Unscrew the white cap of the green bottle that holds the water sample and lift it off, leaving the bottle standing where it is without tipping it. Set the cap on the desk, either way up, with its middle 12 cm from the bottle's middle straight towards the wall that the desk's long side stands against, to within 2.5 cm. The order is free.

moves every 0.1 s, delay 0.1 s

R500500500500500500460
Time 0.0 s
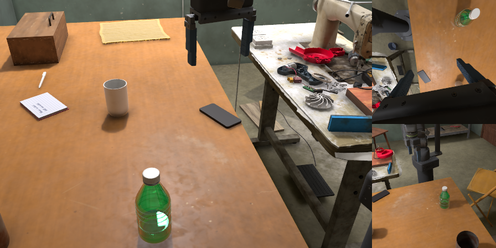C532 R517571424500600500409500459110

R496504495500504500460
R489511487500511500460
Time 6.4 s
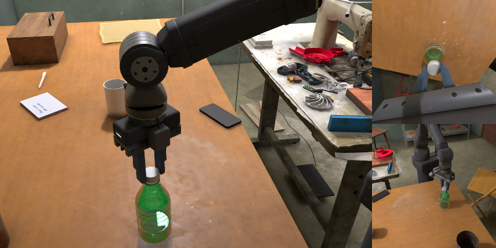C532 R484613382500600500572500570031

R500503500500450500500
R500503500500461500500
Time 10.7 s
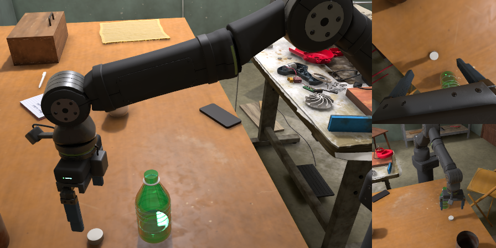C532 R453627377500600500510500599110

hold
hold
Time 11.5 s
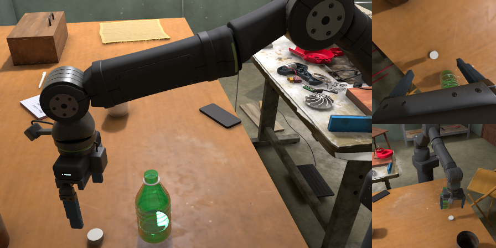C532 R453625377500600500510500599110

done
